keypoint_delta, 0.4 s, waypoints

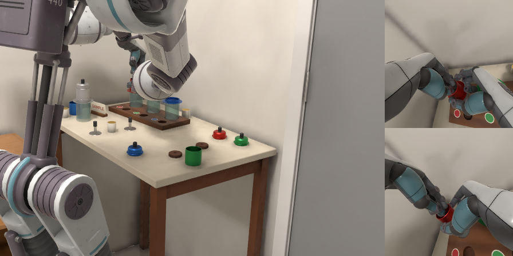R -214 465 2063, -58 37 72, 78 0 62, 30, tips 22 21 153, 23 87 155, 9 54 80. L -221 423 2062, -1 100 0, -35 0 -94, 0, tips 21 -47 152, 34 -64 154, 9 -71 154. Base. Camera 581, 1 30 95, 100 -4 0

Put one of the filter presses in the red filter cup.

R500502501511502509489502491t499515498i502488497m500502499 L499502503492500505509500492t500488497i498504498m499508497 B500500500
